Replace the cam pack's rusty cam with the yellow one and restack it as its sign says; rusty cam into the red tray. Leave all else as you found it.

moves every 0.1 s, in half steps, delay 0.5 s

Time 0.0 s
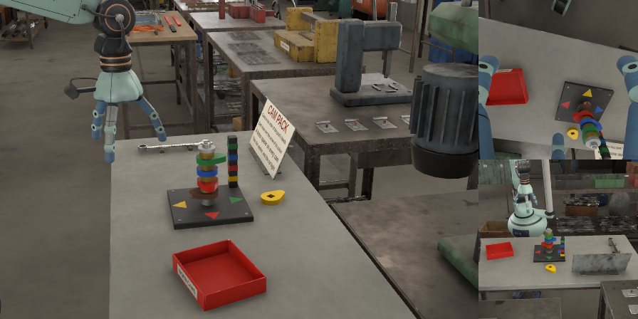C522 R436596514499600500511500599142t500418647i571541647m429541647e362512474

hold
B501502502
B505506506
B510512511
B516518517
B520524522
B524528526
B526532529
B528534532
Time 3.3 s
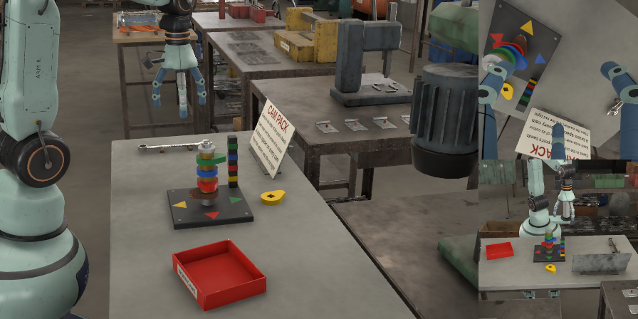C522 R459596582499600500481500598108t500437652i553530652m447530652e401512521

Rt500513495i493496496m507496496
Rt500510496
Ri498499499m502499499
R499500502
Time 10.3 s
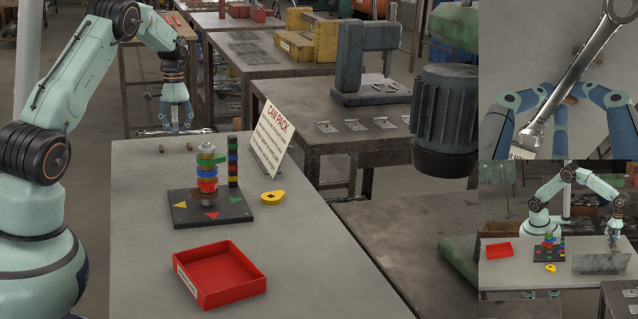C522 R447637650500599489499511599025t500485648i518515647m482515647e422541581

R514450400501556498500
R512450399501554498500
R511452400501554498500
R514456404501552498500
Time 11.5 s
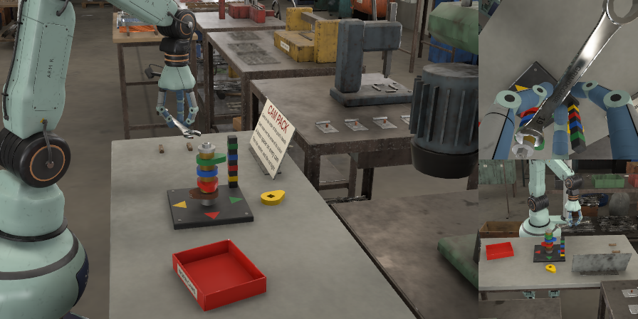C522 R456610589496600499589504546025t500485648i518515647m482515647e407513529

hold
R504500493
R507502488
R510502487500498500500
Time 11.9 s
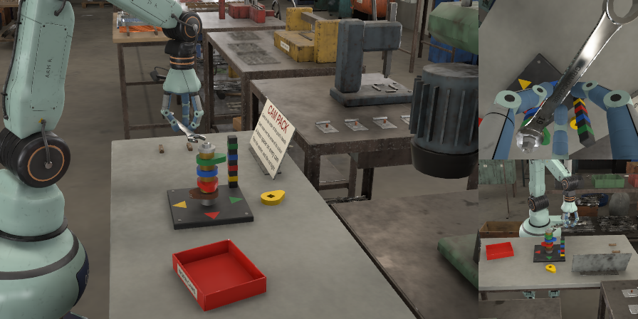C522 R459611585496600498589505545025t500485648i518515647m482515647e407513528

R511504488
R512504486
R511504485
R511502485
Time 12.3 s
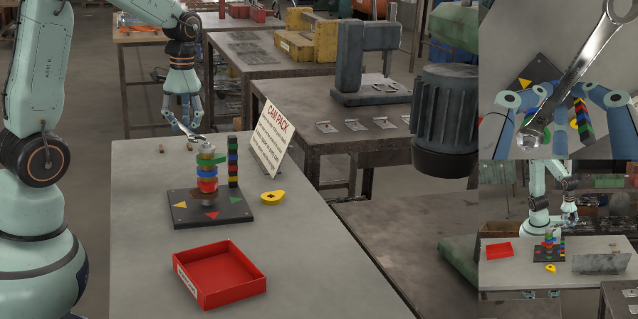C522 R459611585496600498589505545025t500485648i518515647m482515647e407513528

R511500488
R511498488
R509498489
R506498494
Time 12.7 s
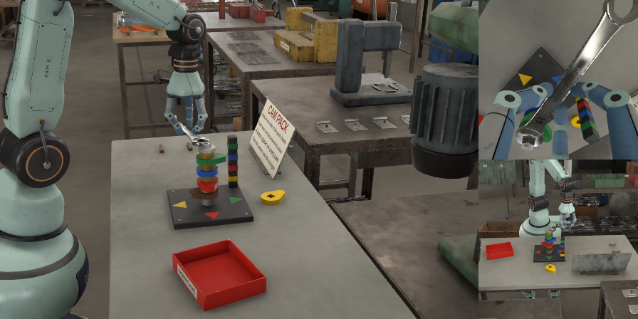C522 R461612582496600498589505546025t500485648i518515647m482515647e408513528

hold
hold
hold
R497500498500496500500
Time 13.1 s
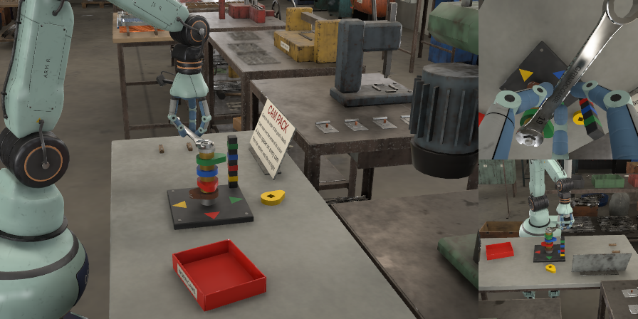C522 R464613579496600498589505546025t500485648i518515647m482515647e408513528

R493500496500490500500
R490498494500486500500
R487498490500482500500
R484498488500478500500
R484498488500476500500
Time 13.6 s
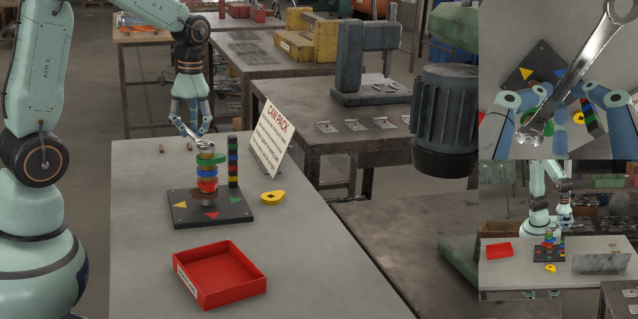C522 R464613579496600498589505546025t500485648i518515647m482515647e408513528

R485498487500476500500
R486500485499476502500
R486500485497474501500
R486498485498474499500
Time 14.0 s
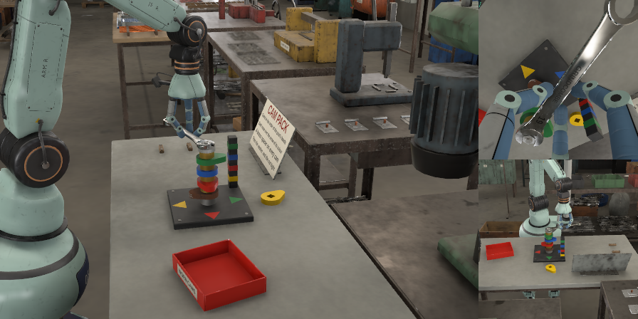C522 R462613577496600498583504556025t500485648i518515647m482515647e406513527

R487498483500476500500
R487498483500476500500
R489500482500476500500
R489498482500476500500
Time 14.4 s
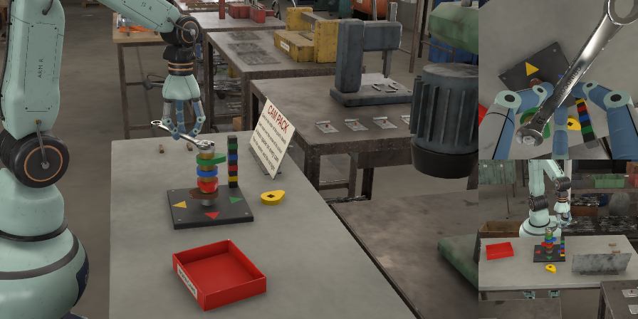C522 R459613574496600497571505570025t500485648i518515647m482515647e403512524

R490498481499476502500
R492498482499476502500
R493500484500478500500
R495500485498482499500
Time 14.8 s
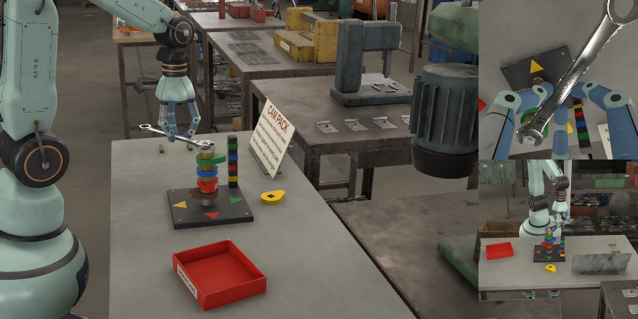C522 R456613571498600497557504582025t500485648i518515647m482515647e400512521

R495498488498486499500
R498498492500490500500
hold
hold
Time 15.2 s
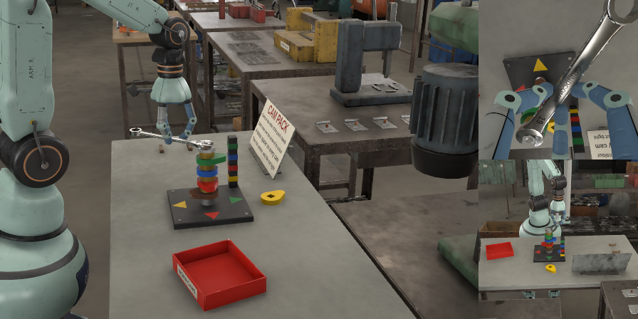C522 R454613567498600496541504591025t500485648i518515647m482515647e397511519

hold
R502500504500506500500
R502500508500512500500
R498498508
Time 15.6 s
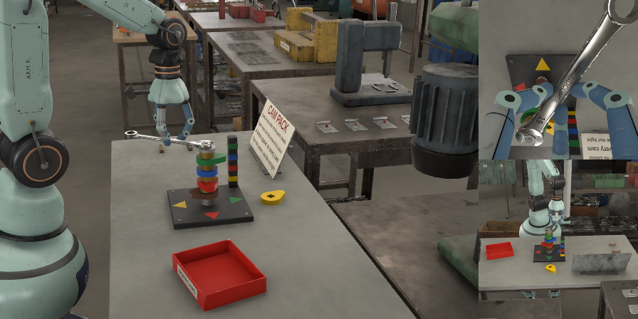C522 R453613565498600496533504594025t500485648i518515647m482515647e395511518

R494498503
R493498500
hold
hold
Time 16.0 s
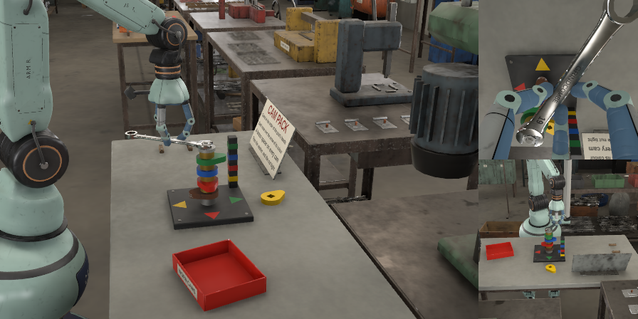C522 R453613566498600496535504593025t500485648i518515647m482515647e395511518

hold
R490500501
R480498502
R467496504
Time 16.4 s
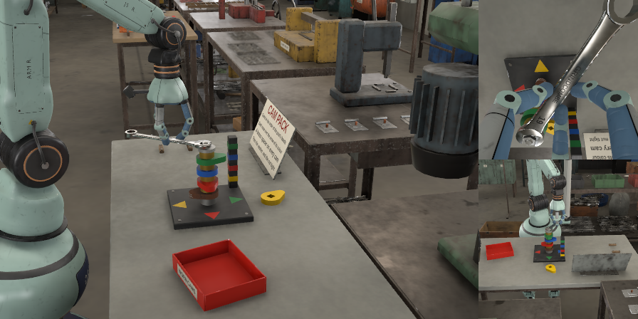C522 R452613566498600496537504593025t500485648i518515647m482515647e395511518

R459494507
R453490510
R453488517
R468496535500494500500
R487512555499490502500
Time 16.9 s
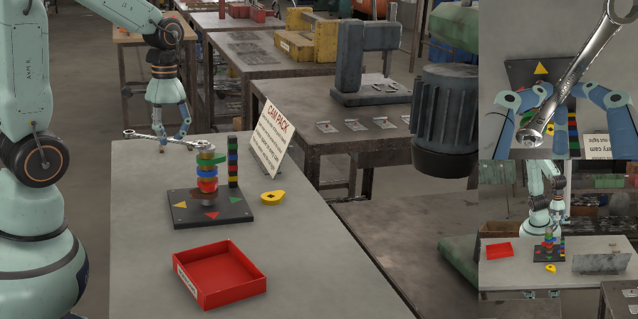C522 R450613567498600496537504593025t500485648i518515647m482515647e394511517

R501526579501486503500
R508534597502482501500
R511536605502480501500
R510538607502480501500
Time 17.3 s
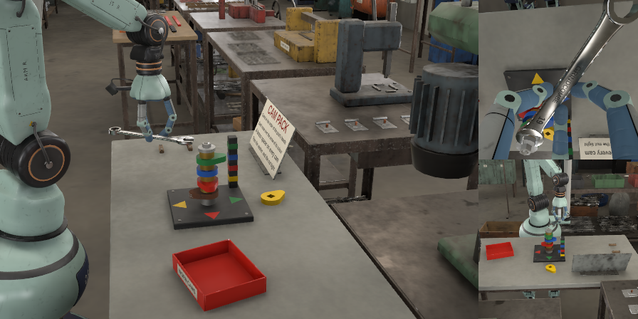C522 R441611569499600496537504593025t500485648i518515647m482515647e391511511

R510538607503480499500
R509538604501480498500
R510538607501480498500
R510538607502480501500
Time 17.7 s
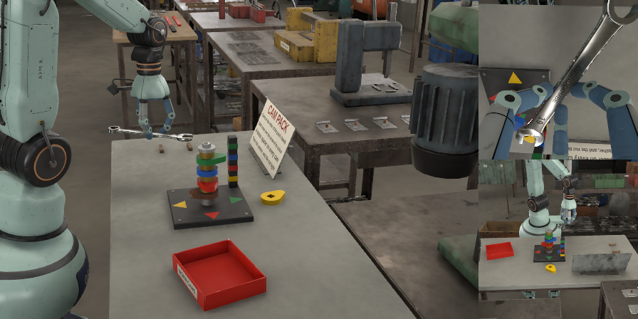C522 R440616584498600495528505596025t500485648i518515647m482515647e402512522

R511538608502478501500
R511538605503480499500
R511538605503480499500
R512536604503480499500
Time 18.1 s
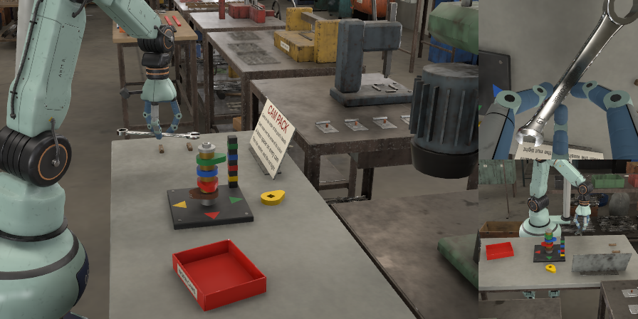C522 R442624607499600495513505599025t500485648i518515647m482515647e413517542

R511536605503480499500
R508536597503482499500
R508538574503486499500
R507538548501490498500
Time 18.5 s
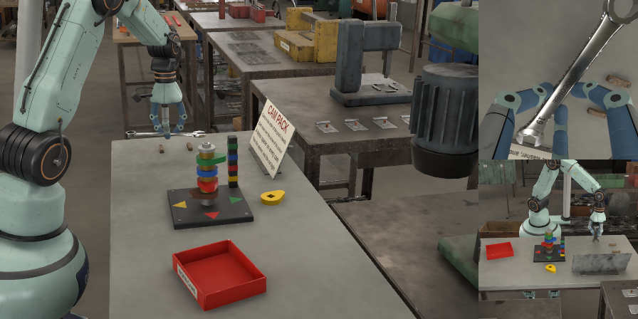C522 R444632630500600495498505600025t500485648i518515647m482515647e419527563

R505538524
R502536508502498501500
R502526501
R501518498
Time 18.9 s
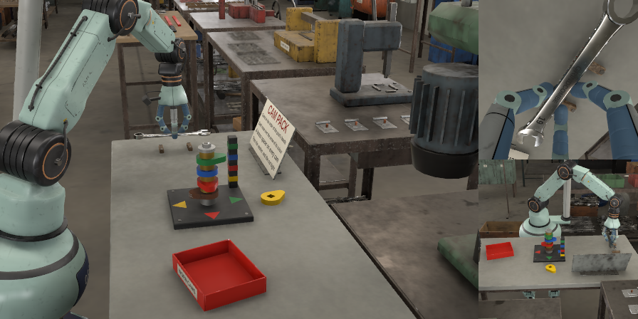C522 R446640652500600495484505599025t500485648i518515647m482515647e422540580

R500508500
R500502500
hold
hold
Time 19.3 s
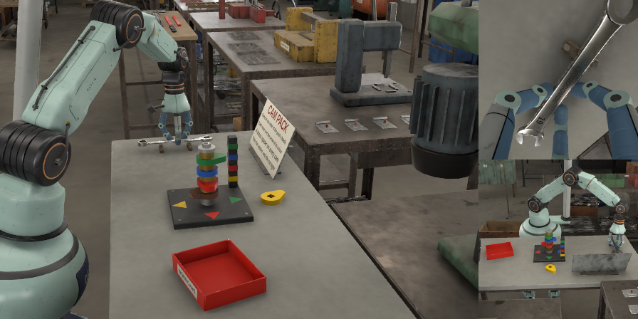C522 R446648659501600495479505598025t500485648i518515647m482515647e423548587

Rt500511495i498495499m502495499
R500498500500498500500t500501500i499500500m501500500
Rt500498500i502501500m498501500
Rt500496500i504501500m496501500
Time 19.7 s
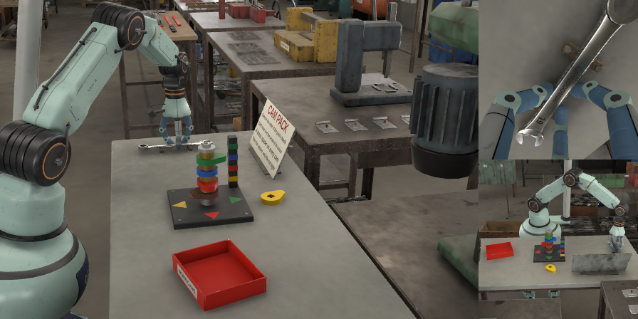C522 R447651659500600495479504598025t500485648i518515647m482515647e423549588

R500492500t500485498i510503499m490503499
R500484500500502500500t500485497i512502499m488502499
R498470499t500491499i507500500m493500500
R498462499t500499499i500497500m500497500
R500466500t500503500i496496500m504496500
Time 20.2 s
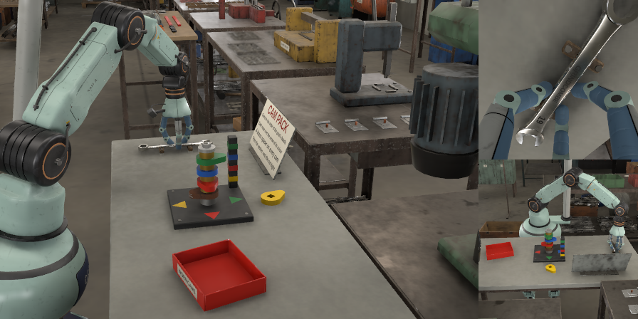C522 R447651659500600496478504598029t500483649i518517647m481517647e423549588

R502478501
R500490500
hold
hold
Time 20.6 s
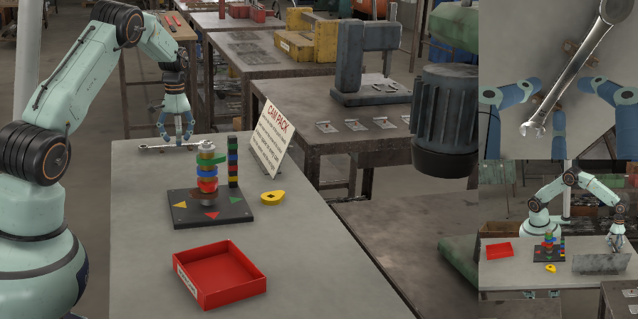C522 R446646659500600496479504598050t500469647i529518647m471518647e423547587

hold
Rt500497501i502501501m498501501
Rt500484504i513507504m487507504
Rt500468505i530517505m470517505
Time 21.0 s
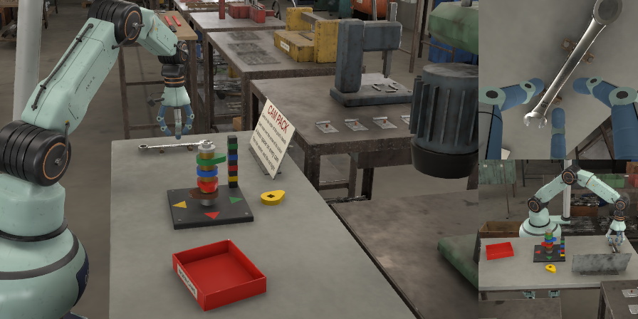C522 R446642659500600496479504598041t500472646i525514646m475514646e422546585

Rt500458501i540523500m460523500
Rt500463497i535520496m465520496
Rt500476495
Rt500487497
Rt500494498
Rt500498499
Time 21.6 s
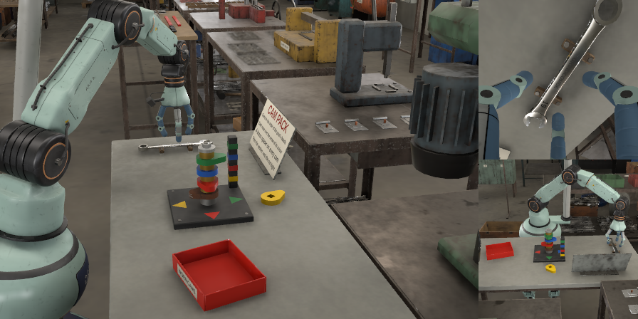C522 R446642659500600496479504598084t500450651i543525652m457525652e422546585

Rt500501500
R503498495500506500500t500513500i490494500m510494500
R505494487500514500500t500513500
R510486471500528500500t500511500i490495500m509495500
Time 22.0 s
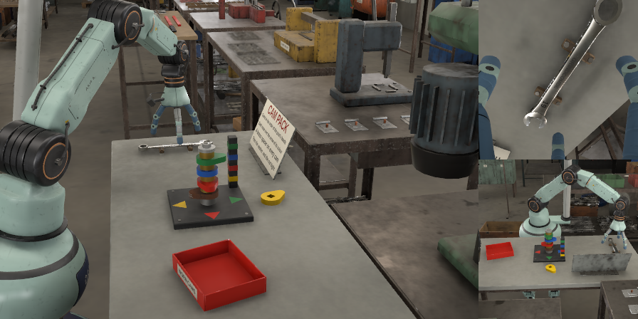C522 R446642659500600496479504598142t500418647i570541647m429540647e422546585

R514478452500546500500t500507499i491495499m509495499
R518470432501566498500t500506500i491495500m509495500
R525462417503582499500t500505500i491494500m509495500
R528458408502590501500t500506500i490494500m510494500
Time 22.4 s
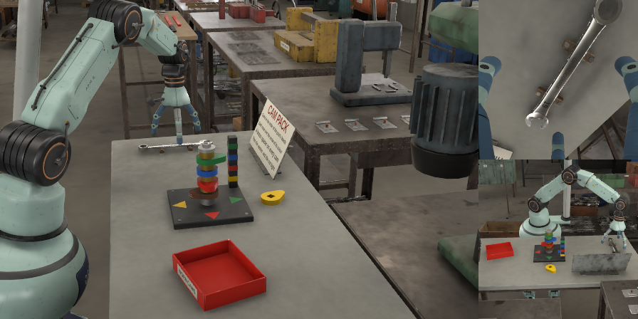C522 R447642658500600496482504598136t500424647i566538647m434538647e422545585

R529456406500592500500t500507500i490494500m510495500
R527456405500594500500t500508500i490494500m510495500
R527458405500594500500t500508500i490494498m510494499
R527458405500592500500t500508500i490494494m510494495
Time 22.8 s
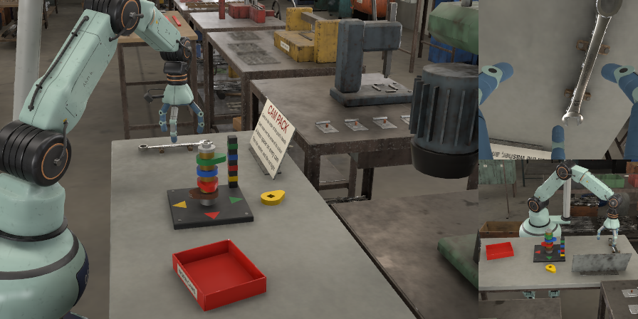C522 R450637646499600496521504598111t500435647i554531647m446531647e423538577

R526458407500592500500t500508500i490494490m510494491
R526458407498594499500t500508500i489494488m511493487
R527458405498594499500t500511495i490494491m510494490
R528460408498592499500t500512491i490495495m510495494
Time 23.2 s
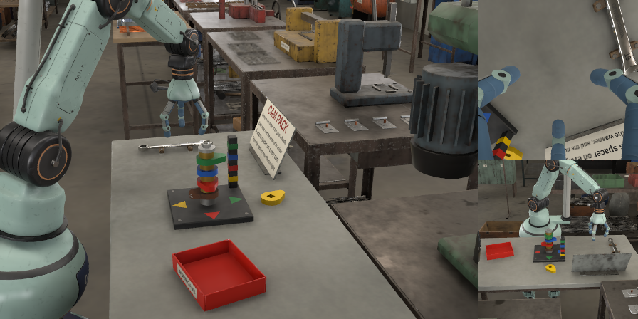C522 R456627626498600499579502561088t500443647i543524647m457525647e422527560

R528458408498592499500t500512488i492496498m508496498
R527460405498594499500t500513490
R527464405498594499500t500510494
R528472403497596501500t500507497i499499500
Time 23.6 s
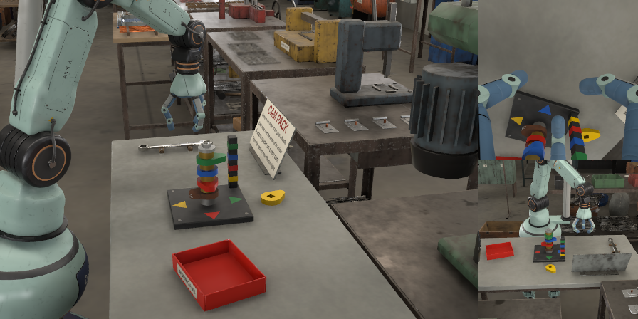C522 R462618605498600501600502496060t500453647i529517636m471517636e418519544

R528482403497598501500t500505499
R528492408498592499500t500500501
R524500419498580499500t500496502i495497498m505497498
R518504441497560501500t500502500i500500501m500499500
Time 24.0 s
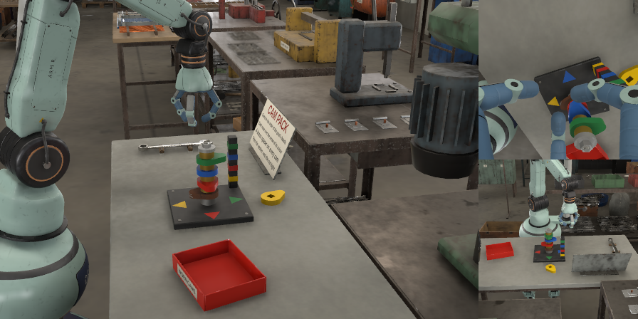C522 R468610585499600502573502432036t500469634i520512632m479512633e410514531

R512504463497536501500t500504499i501500500m499500500
R508504479498520499500m498501501
R502502492498508499500
hold
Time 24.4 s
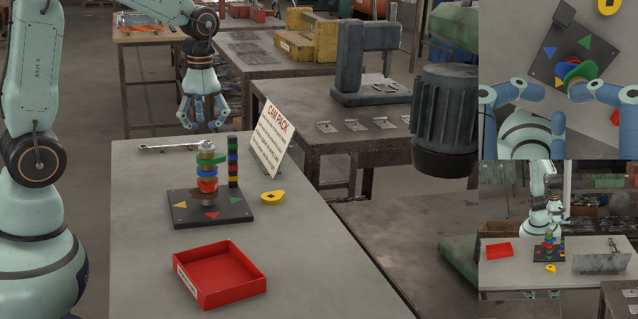C522 R473606565500600502513502401032t500474633i520511632m480512632e404512525

hold
R500500500
R500506500
R499516502500498500500
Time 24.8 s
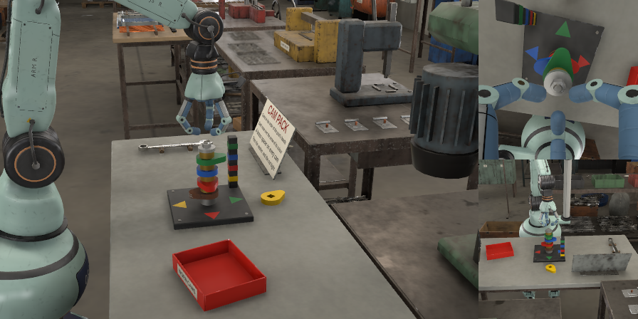C522 R476607558500600501487501401030t500477633i520511632m480511632e402512524

R499526502
R499532502500498500500
R500532500500498500500
R500526500
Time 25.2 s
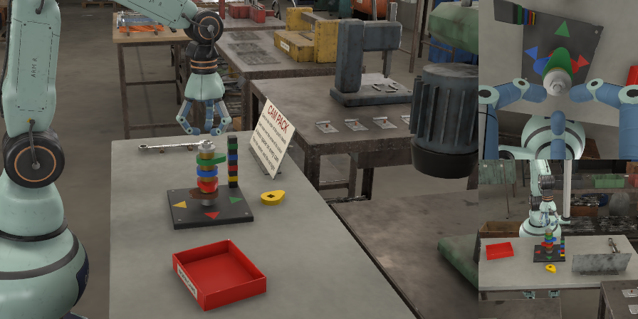C522 R476607558500600500487500401030t500477632i520511632m480511632e402512524

R500516500
hold
hold
hold
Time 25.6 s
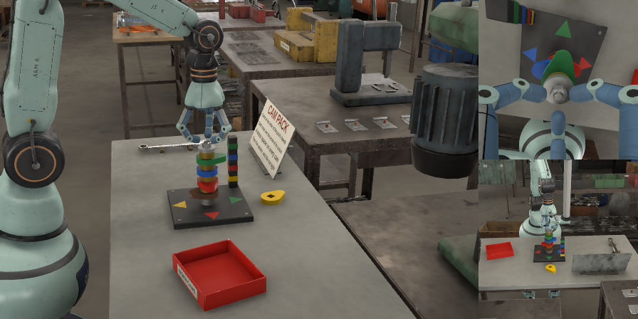C522 R475613558500600500489500401030t500477632i520511632m480511632e404513525

Rt500505500i496498500m504498500
hold
Rm504498500
Rt500504500i496498500m504498500
Ri496498500m504498500
Rt500504500i496498500m504497500
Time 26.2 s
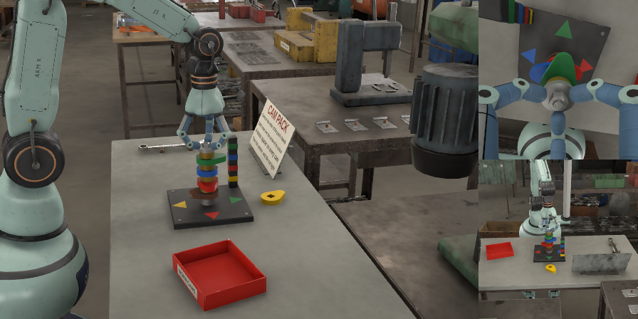C522 R475616558500600500489500401030t500477632i520511632m480511632e406513526

Rt500499500i500501500m504497500
Rt500501499i498499498m502499498
Rt500503497i494497496m505497496
Rt500505497i493496496m506497495
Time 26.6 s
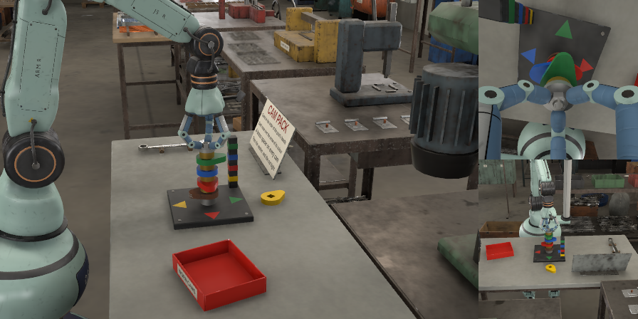C522 R475616558500600500489500401020t500482633i516509632m484509633e406513526

R502500501500474500500
R502500501500432500500i495497497
R500500500498402499500t500503498
R500500500498392499500i496494497
R500500500500390500500
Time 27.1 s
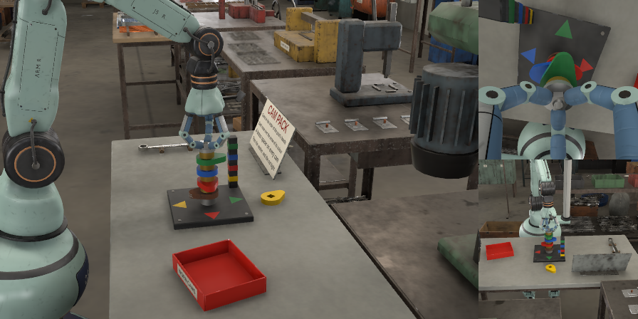C522 R475616558500600500489500401015t500484632i514508632m487507632e406513526

R500498500499390502500t500504498i495494496m508498496
R499498502499392502500m509497495
R499500502500390500500t500505497i493494495
R500500500500390500500m509496494
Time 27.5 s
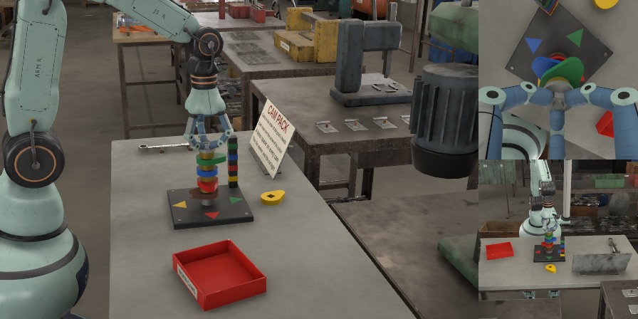C522 R475616558500600500541500409015t500484632i513509632m486507632e406513526

R499498502500390500500
R499498502498390499500
R499500502498390499500
R499500502497390501500
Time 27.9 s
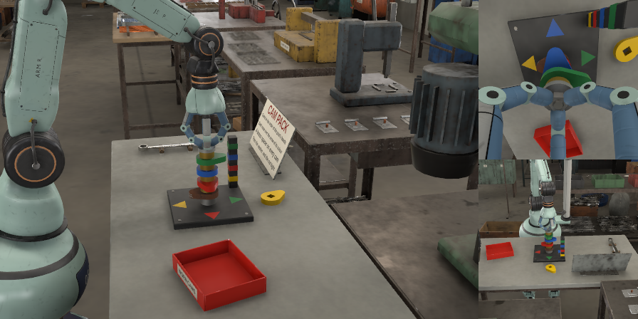C522 R475616558500600500595500468015t500485632i513508632m487507632e406513526

R500498500499390502500
R500498500500390500500
R500500500500392500500
R500500500498390499500
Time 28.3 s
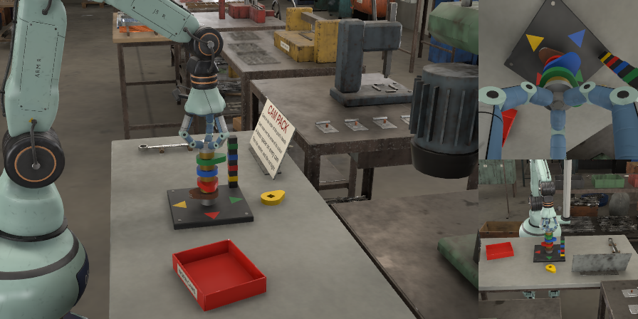C522 R476616558500600500588500547014t500485632i513507632m487507632e406513526

R500498500498390499500
R498498499498392499500
R500500500499390502500
R500500500499390502500
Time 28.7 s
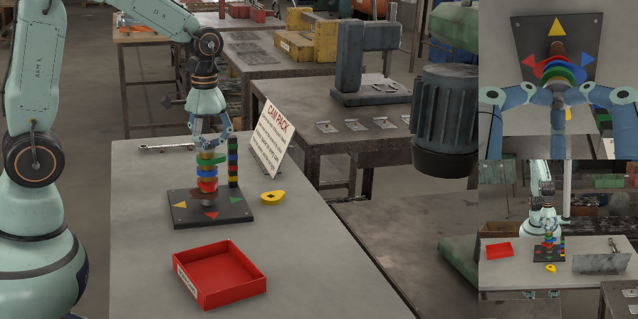C522 R476616558500600500526500597014t500484632i513507632m487507632e406513526

R500498500500388500500
R500498500500388500500
R500500500498392499500
R500500500498414499500
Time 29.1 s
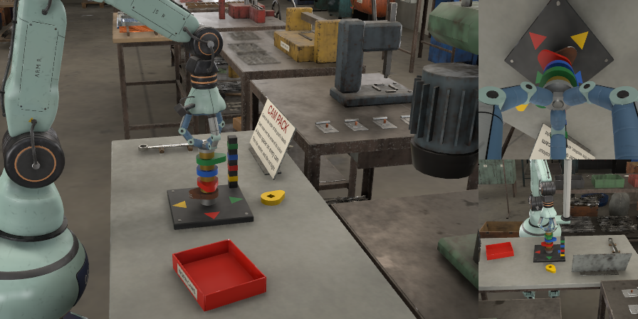C522 R475616558500600500448500585014t500484632i513507632m487507632e406513526

R500498500500458500500
hold
hold
Rt500504498i494496496m506497496
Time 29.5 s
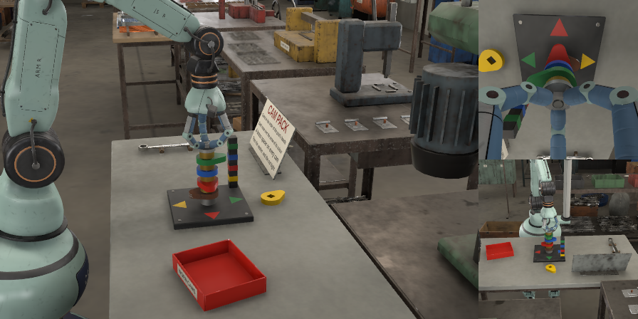C522 R475616558499600500402500519014t500484632i514507632m488507632e406513526

R500500500500504500500t500501499i498499499m502499499
Rt500499500i501500500m499501500
R500500500500508500500t500497500i503501500m497502500
R500500500500544500500t500495500i504502500m496502500
R500500500501586498500t500494500i505503500m494503500
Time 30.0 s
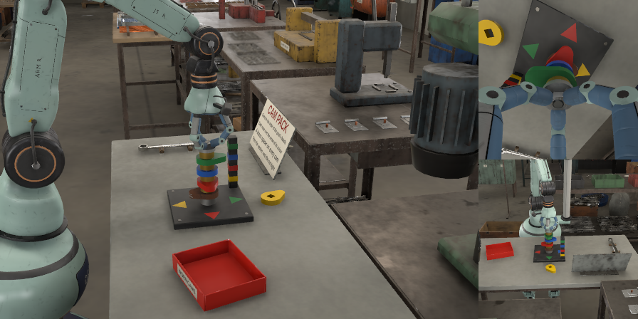C522 R475616558500600500400500491014t500484632i514507632m488507632e406513526

R500500500503608499500t500497500i503503500m496502500
R500500500502610501500
R500500500500612500500
R500500500500612500500
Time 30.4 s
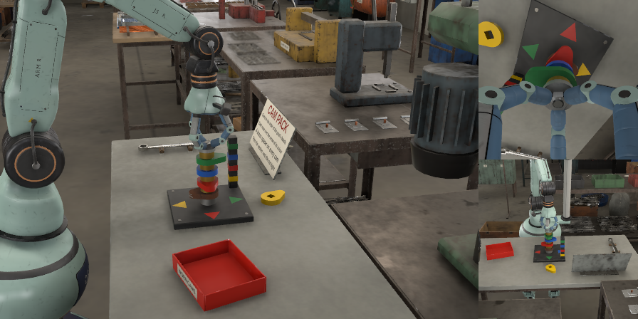C522 R475616558500600500400500494018t500483632i515508632m486508632e406513526

R500500500502610501500
R500500500502614501500
R500500500500612500500
R500500500500610500500
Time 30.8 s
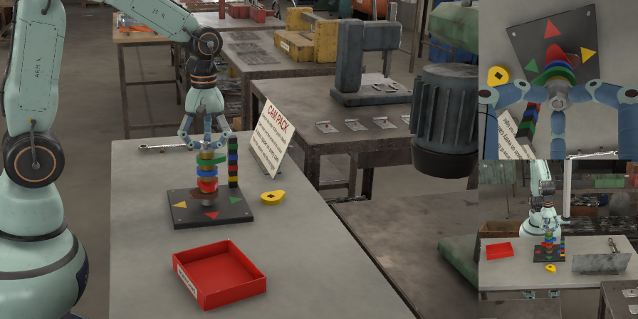C522 R475616558500600500421500561028t500478632i519511632m481511632e406513526

R500500500500614500500
R500500500500614500500
R500500500501612498500
R500500500501612498500
